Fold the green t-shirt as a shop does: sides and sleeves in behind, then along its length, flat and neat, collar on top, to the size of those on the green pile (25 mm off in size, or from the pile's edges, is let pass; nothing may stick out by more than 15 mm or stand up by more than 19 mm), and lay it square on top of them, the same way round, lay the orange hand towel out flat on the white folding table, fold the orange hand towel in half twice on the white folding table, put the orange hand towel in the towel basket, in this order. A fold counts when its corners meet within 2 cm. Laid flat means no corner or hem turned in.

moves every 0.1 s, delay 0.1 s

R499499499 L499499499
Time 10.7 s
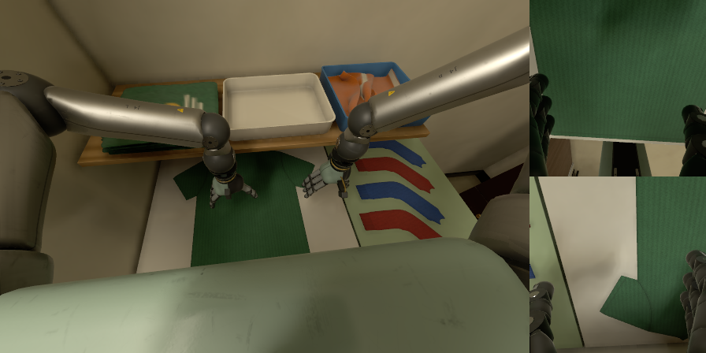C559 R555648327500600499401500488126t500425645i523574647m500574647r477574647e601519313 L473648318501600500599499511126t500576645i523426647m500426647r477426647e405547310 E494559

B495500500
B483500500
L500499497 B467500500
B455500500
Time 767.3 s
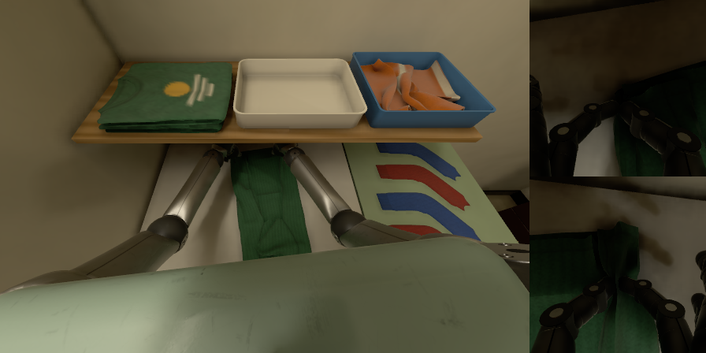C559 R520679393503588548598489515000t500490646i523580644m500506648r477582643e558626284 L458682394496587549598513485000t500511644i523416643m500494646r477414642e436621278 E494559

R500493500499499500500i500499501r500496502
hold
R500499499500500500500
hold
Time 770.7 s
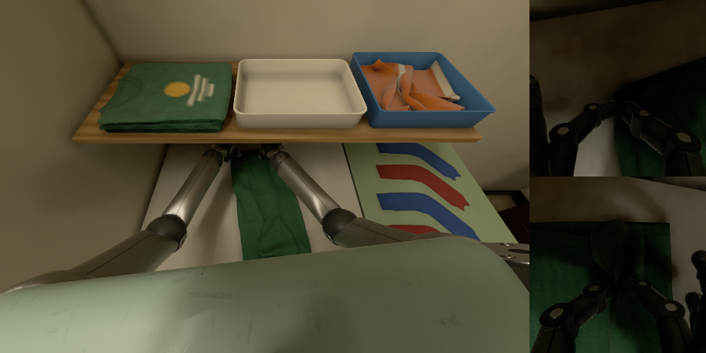C559 R504682390498588548597490522000t500490646i523578645m500506648r477578645e552625284 L458683394496587549598513485000t500511644i523416643m500494646r477414642e436621278 E494559

R497499498500500501500t500509493i500514492m500483488r500513493
Rt500489499m500510498r500518489
R498499499500500501500t500485499i500517489m500518499
R498499499t500483500i500515489m500521500r500513491
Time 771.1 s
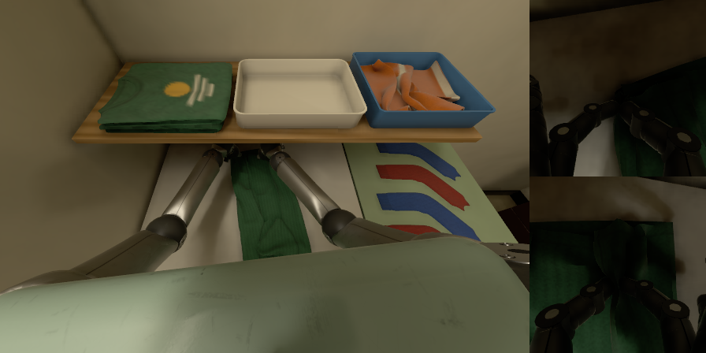C559 R503682389497588548597491522010t500484644i523591638m500512645r477593636e551625284 L458683394496587549598513485000t500511644i523416643m500494646r477414642e436621278 E494559

R498499499500500501500t500488500m500514501r500508494
R498499499t500495500m500505500r500506495
R498499498500500501500t500499500
R498499498r500504496
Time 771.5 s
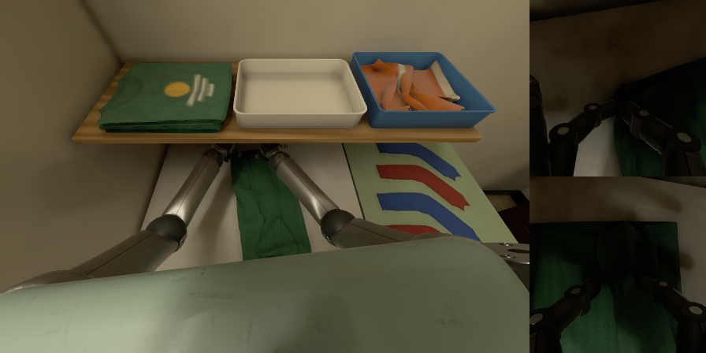C559 R502682389496588548597492522034t500473645i523602629m500525646r477599632e551625284 L458683394496587549598513485000t500511644i523416643m500494646r477414642e436621278 E494559

R498499499r500504496
R498499499t500501500
hold
hold
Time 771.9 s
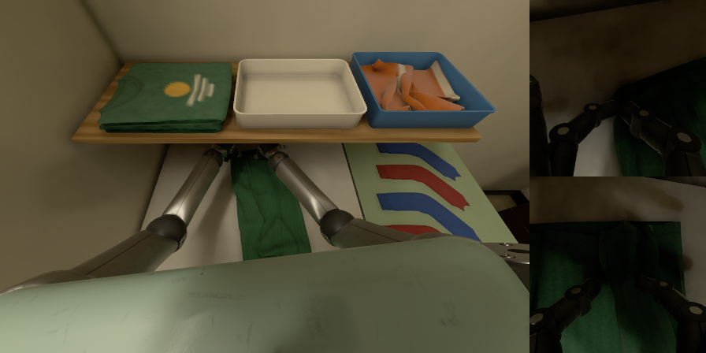C559 R501682389496588548597493522033t500474645i523602629m500525646r477599632e550625284 L458683394496587549598513485000t500511644i523416643m500494646r477414642e436621278 E494559

hold
R501491499
R502483500500500501500
R503482501
R504486502
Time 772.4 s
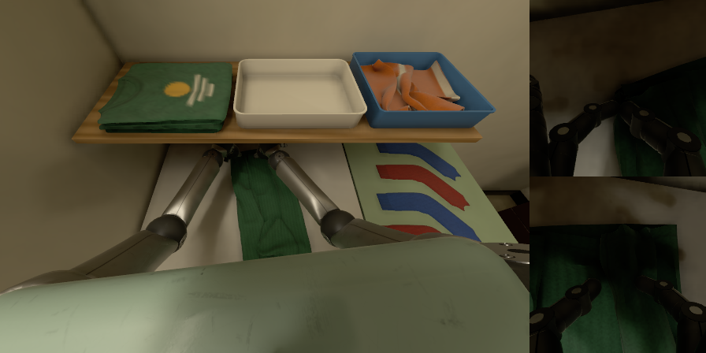C559 R502677389495588548597493522033t500474645i523602629m500525646r477599633e551626284 L458683394496587549598513485000t500511644i523416643m500494646r477414642e436621278 E494559

R506490505499501500500
R508494508499502501500
R511495511499503501500
R514496513499503501500
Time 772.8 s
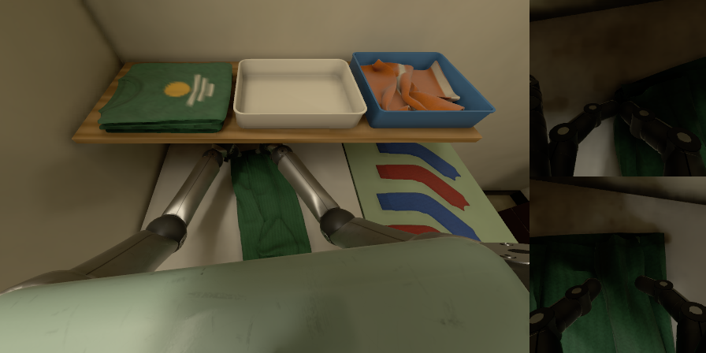C559 R504674391495588547598494521033t500474645i523602629m500525646r477599633e550625285 L458683394496587549598513485000t500511644i523416643m500494646r477414642e436621278 E494559

R516496516499502501500
R517498516499502501500
R517497517500502501500
R516498516500502501500
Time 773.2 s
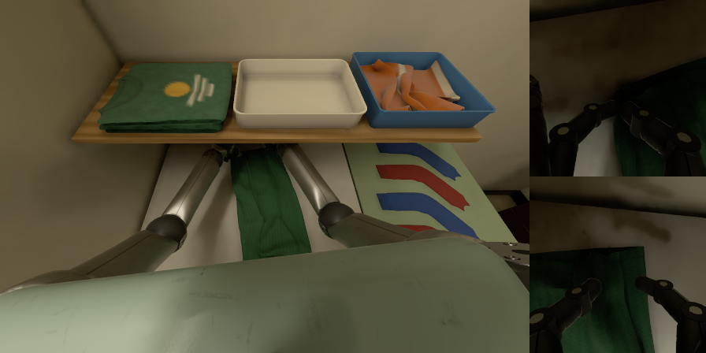C559 R511673399496589545599496517033t500474645i523602629m500525646r477599633e549622290 L458682394496587549598513485000t500511644i523416643m500494646r477414642e435621278 E494559

R510499509
hold
hold
hold
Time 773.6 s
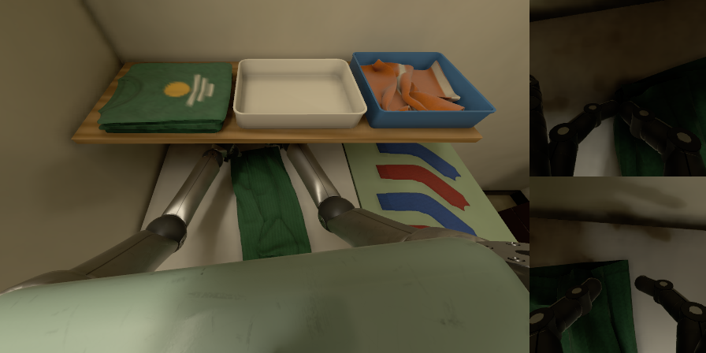C559 R515673403496589545599497515033t500474645i523602629m500525646r477599633e549621291 L458683393496587549598513485000t500511644i523416643m500494646r477414642e435621278 E494559

R501503500499500501500t500498500m500502500
R502508500498500502500
R502510500497500502500
R501511499497500503500
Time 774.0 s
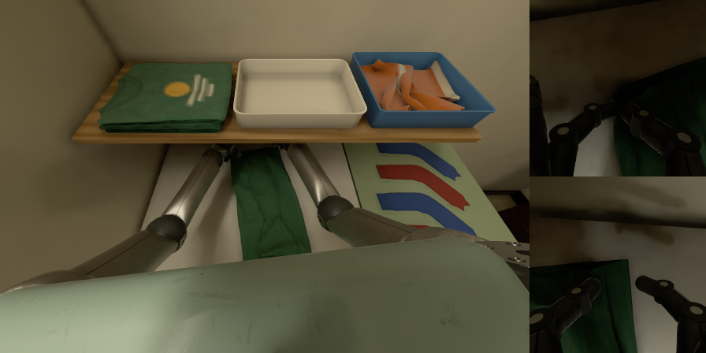C559 R515675403494590544599499515035t500473645i523602629m500526646r477599633e548620292 L458683393496587549598513485000t500511644i523416643m500494646r477414642e435621278 E494559

R500511499498500503500t500499500
R500512498499500502500e500497505
R501510499499500502500
R501509498499500502500
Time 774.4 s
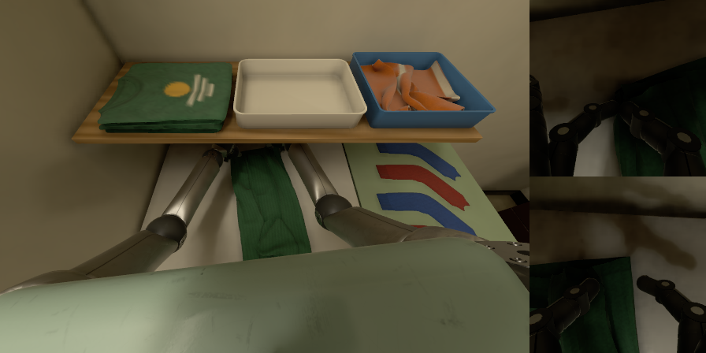C559 R516681403491591541599503515037t500472645i523602629m500527646r477599633e547619293 L458682393496587549598513485000t500511644i523416643m500494646r477414642e436621278 E494559

R499505498
hold
hold
hold
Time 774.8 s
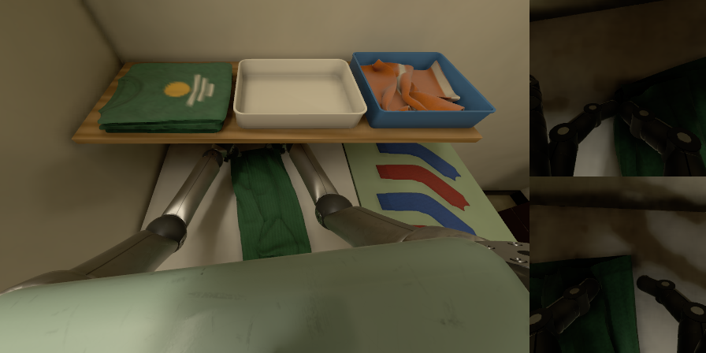C559 R515683403489591540599505515037t500472645i523602629m500527646r477599633e547619293 L458683393496587549598513485000t500511644i523416643m500494646r477414642e435621278 E494559

hold
R500500500
R500501500
R500501500
hold
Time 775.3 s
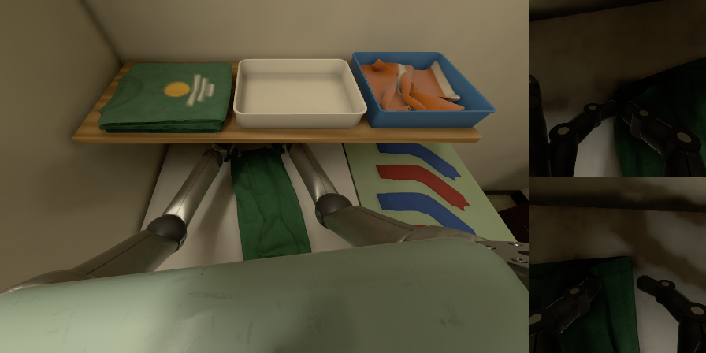C559 R515684403490591540599505515037t500472645i523602629m500527646r477599633e547619293 L458683393496587549598513485000t500511644i523416643m500494646r477414642e435621278 E494559

R500500500
hold
R500500499
hold
hold
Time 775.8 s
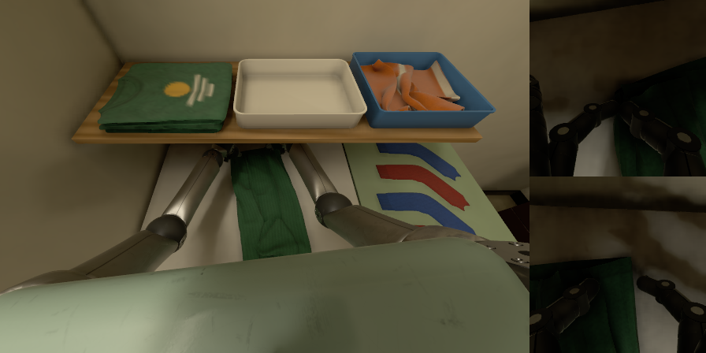C559 R515684403490591540599505515037t500472645i523602629m500527646r477599633e547619294 L458682393496587549598513485000t500511644i523416643m500494646r477414642e435621278 E494559

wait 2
R500500499
R500501500
hold
R500500500
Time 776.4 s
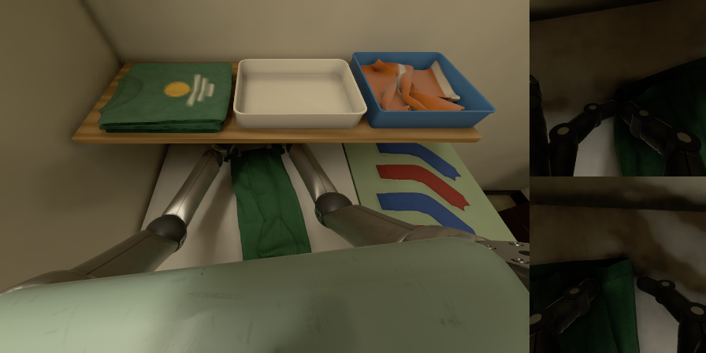C559 R515685404490591540599505515037t500472645i523602629m500527646r477599633e546619294 L458683393496587549598513485000t500511644i523416643m500494646r477414642e435621278 E494559

hold
R500500499
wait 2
Rt500502500m500498500r500504497
R499499499t500505500m500496500
R497499499
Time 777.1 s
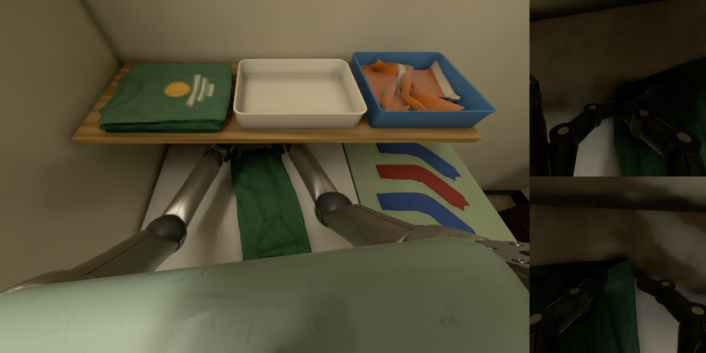C559 R515685404490591540599505515037t500472645i523602629m500527646r477599632e546618294 L458683393496587549598513485000t500511644i523416643m500494646r477414642e435621278 E494559

R497499499t500505500m500496500
R497499498500500498500t500505500m500496500
R498499498500500497500t500504500m500496500
R498500499500500497500t500504500m500496500
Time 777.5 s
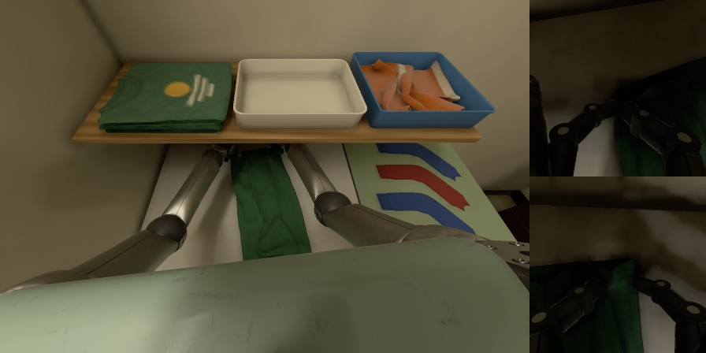C559 R514685403491591540599503515025t500478645i523602629m500521646r477602629e546618295 L458682393496587549598513485000t500511644i523416643m500494646r477414642e435621278 E494559

R497501499501500496500t500504500m500496500
R497501499501500495500t500504500m500496500
R498501499501500495500t500504500m500496500
R498501499501500495500t500503501m500496501 L500499500
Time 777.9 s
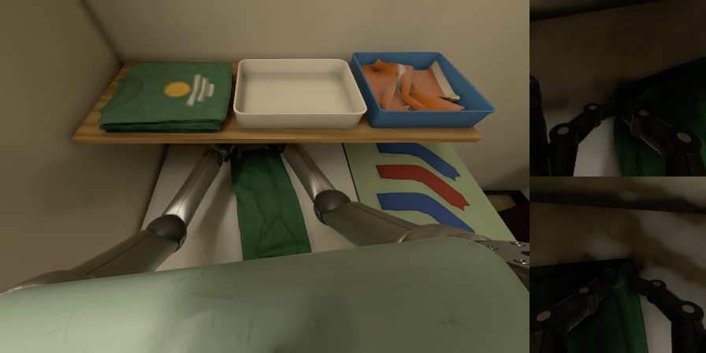C559 R512685404496591541599497515017t500483644i523602629m500517646r477602629e545617296 L458682394496587549598513485000t500511644i523416643m500494646r477414642e436621278 E494559

R498502498501500495500t500503501m500496501
R498502498500500495500t500503501m500495500
R499502499500500495500t500504501m500494500
R499502499501500496500t500504500m500494499
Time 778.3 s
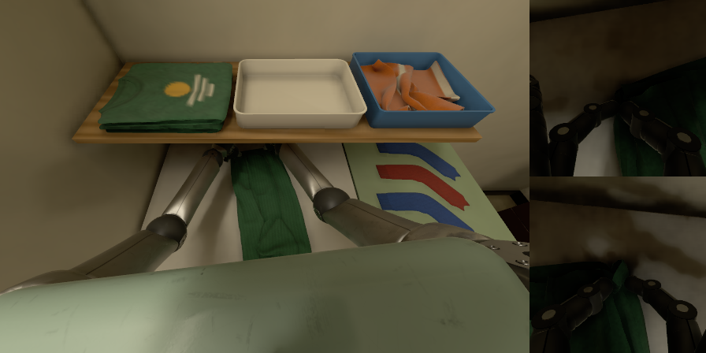C559 R511685404502591542598490516009t500487645i523602629m500513647r477602629e545616298 L458682394496587549598513485000t500511644i523416643m500494646r477414642e436621279 E494559

R500502498t500504500m500494499
Rt500504500m500494499
Rm500494500
Rt500504500
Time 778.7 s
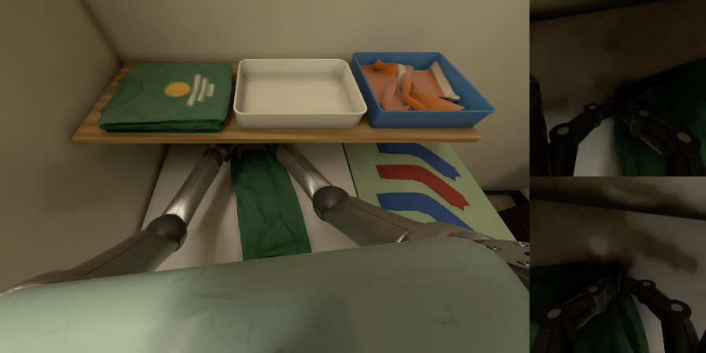C559 R511685404504590543598488516001t500491645i523602629m500510648r477602629e545616298 L458682394496587549598513485000t500511644i523416643m500494646r477414642e436621278 E494559

Rt500499500m500492499
Rt500510496i500499501m500481491r500498501
Rt500523488i500495504m500464477r500496504
Rt500533478i500494505m500453460r500494505
Rt500533478i500494505m500453460r500494505
Ri500494505r500494505
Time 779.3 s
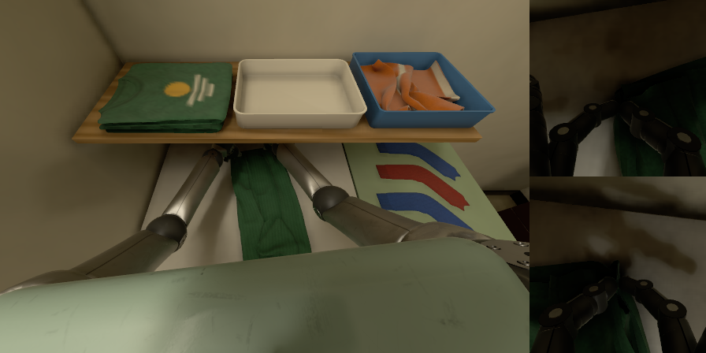C559 R511685404505590543598488516000t500491645i523598633m500508648r477598633e545616298 L458682394496587549598513485000t500511644i523416643m500494646r477414642e436621278 E494559

Ri500493505r500494505
Ri500493505r500493505
R501501498i500493504
R502497497i500493504 L501496498501500499500
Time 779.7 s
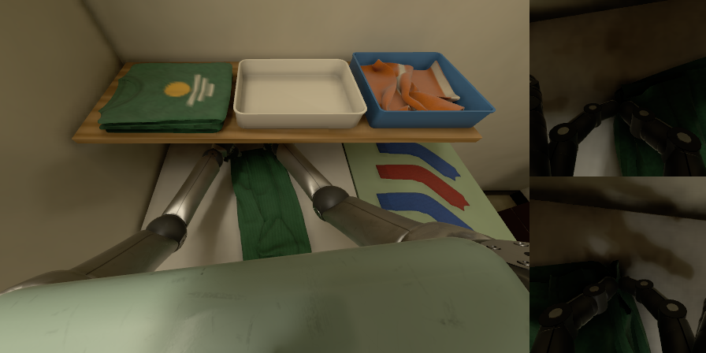C559 R511685404505590543598488516000t500491645i523591638m500508648r477592638e545616298 L458682394496587549598513485000t500511644i523416643m500494646r477414642e436621278 E494559

R504493497501500500500i500493504r500497502 L502492497501499498500
R505489496503500501500i500493504r500496502 L502489495501498498500
R505486495504500501500i500493504 L503489494502498498500
R506487494504500501500 L503490493503498498500
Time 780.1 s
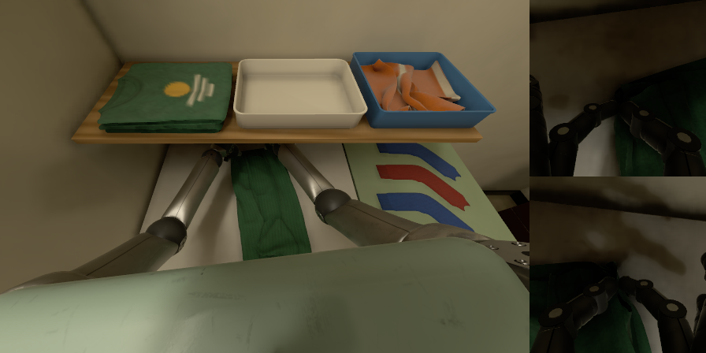C559 R512682402504589545598488515000t500491645i523583643m500508648r477586642e548619294 L459679392498586550599510487000t500511644i523416643m500494646r477414642e435623275 E494559

R506488493505500502500r500497502 L503490493504498498500
R506489492505501503500r500496502 L503490492504498498500
R507489491505501504500i500499500 L502491491504498498500
R506490490505500504500r500499500 L502492491504498498500
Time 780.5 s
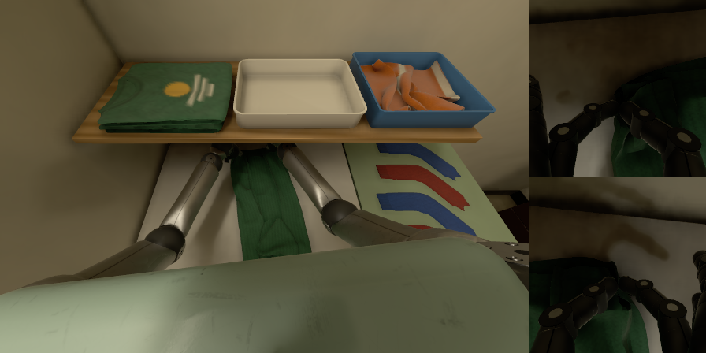C559 R515676400501586551599490514000t500491645i523579645m500508648r477582644e553624287 L460675390499583555599508490000t500511644i523416643m500494646r477414642e434626270 E494559

R506492490505500503500r500499500 L503493491504498498500
R505493491505500503500r500498501 L503494491503498498500
R505495491505500503500r500497501 L502495491503498499500
R503497493r500497501 L501497494502499499500
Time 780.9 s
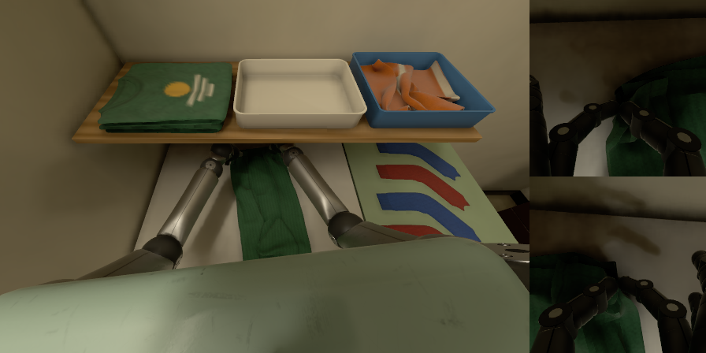C559 R517673396497582557599494514000t500491645i523578645m500508648r477580644e557628280 L461672386500581559600505494000t500511644i523416643m500494646r477414642e432628265 E494559

hold
L501499499
R500499500
L500499499
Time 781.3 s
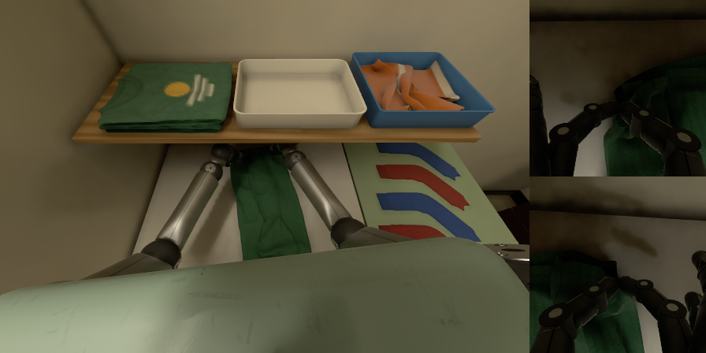C559 R518673395496581558599495513000t500491645i523578645m500508648r477577645e558628279 L462672385500580560600505494000t500511644i523416643m500494646r477414642e432628264 E494559

hold
hold
hold
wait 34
R502495494503500501500 L501495494503499500500
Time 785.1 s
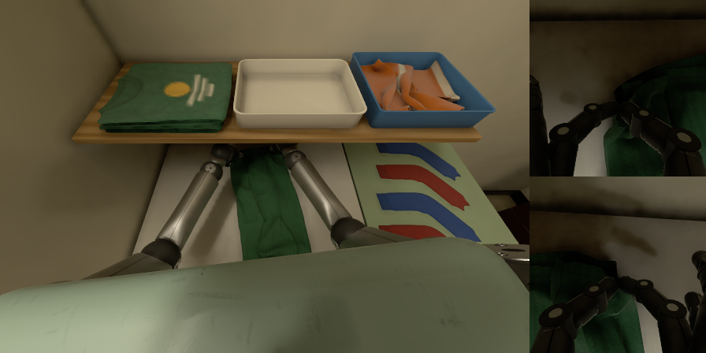C559 R518673395496581558599495513000t500491645i523578645m500508648r477577645e558628279 L462672385500580560600505494000t500511644i523416643m500494646r477414642e432628264 E494559

R504490489506500502500 L502490489506499499500
R505487485508500502500 L502488485508499498500
R505486485509500502500e519506481 L502486484509498498500e484504484
R506486484509500503500e520505480 L503486483509498498500e482503484
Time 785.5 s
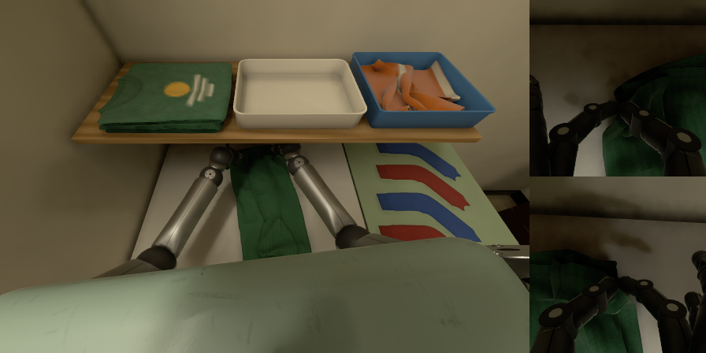C559 R519669392495577564599496513000t500491645i523578645m500508648r477577645e562630273 L462669382500575566600503496000t500511644i523416643m500494646r477414642e429630259 E494559

R506485484510500503500 L503486483509498498500
R505485484510499503500 L503487483509498498500
R505486485509499503500 L503487484508498498500
R506487487508500502500 L502488486508499498500
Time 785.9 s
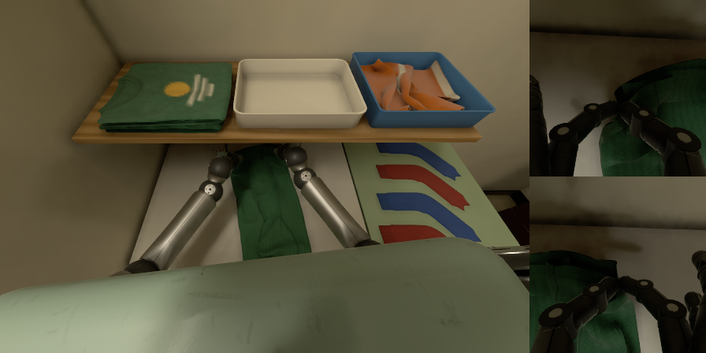C559 R521662384491565575599499514000t500491645i523578645m500508648r477577645e572633262 L463662374500565576600500500000t500511644i523416643m500494646r477414642e420631250 E494559

R505489488507500502500 L502490488507499499500
R503494492 L501494492504499499500
hold
R500500500501500500500
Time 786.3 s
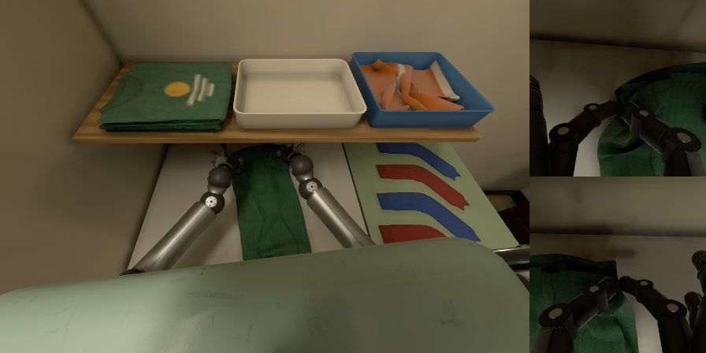C559 R523659381489559580599500514000t500491645i523578645m500508648r477577645e575633258 L464659370500559581600498501000t500511644i523416643m500494646r477414642e418631247 E494559

hold
hold
hold
hold
hold
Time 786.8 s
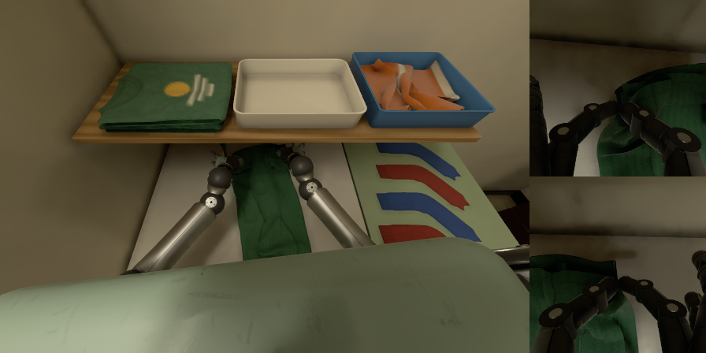C559 R523659381489559580599500514000t500491645i523578645m500508648r477577645e575633258 L464659370500559581600498501000t500511644i523416643m500494646r477414642e418631247 E494559

R501494494503500500500 L501494494503499500500
R502489488506500501500 L502489489506498500500
R503486484508500501500 L503487485508498500500e493499494
R504485484509500501500 L504486484509498500500
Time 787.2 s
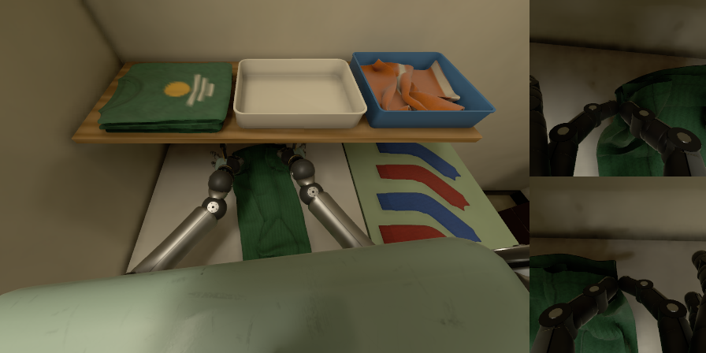C559 R524656378488554583599500514000t500491645i523578645m500508648r477577645e577633255 L465656367499554584600498503000t500511644i523416643m500494646r477414642e418631245 E494559

R504485484509500501500 L504486484509498500500
R503485483510500501500 L503485484509498500500
R503484482511500501500 L503484483510498500500
R504483481511500501500e513496482 L504483481510497500500
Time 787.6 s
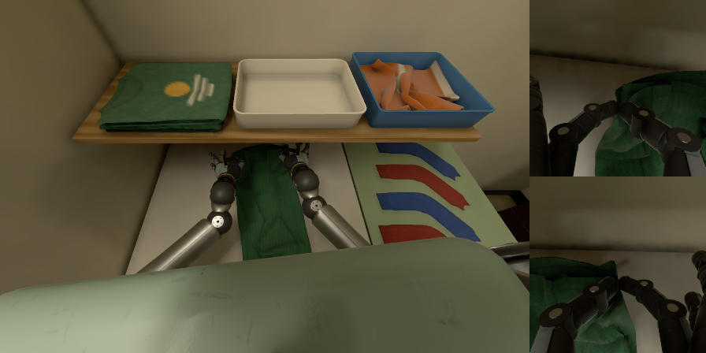C559 R525649371487541590599499514000t500491645i523578645m500508648r477577645e581632247 L466649361497542590600497505000t500511644i523416643m500494646r477414642e416632241 E494559

R504482480511499501500 L504482480511497500500
R505483481511499501500 L504483481511497500500
R504483482511500502500 L504484482510497500500
R503484483510500502500 L504484483510498499500
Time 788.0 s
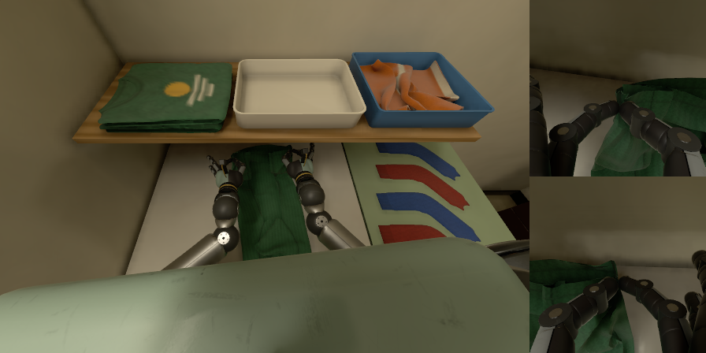C559 R527642363486526595599499515000t500491645i523578645m500508648r477577645e587630239 L467642353493528596600496509000t500511644i523416643m500494646r477414642e418633235 E494559

R503485484510500501500 L503485484509498499500
R503486485509500501500 L502487485509498500500e502501493
R503487486508500501500 L503488486508498500500
R502488487508500501500 L503488488507498500500
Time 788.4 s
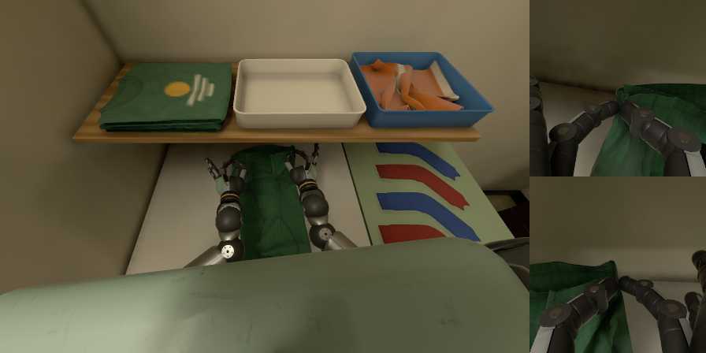C559 R528635357485513598599499515000t500491645i523578645m500508648r477577645e590628232 L469636347490515598599494511000t500511644i523416643m500494646r477414642e419633230 E494559

R501493491 L502492492505499500500
R501497497502500500500
R500499500
hold
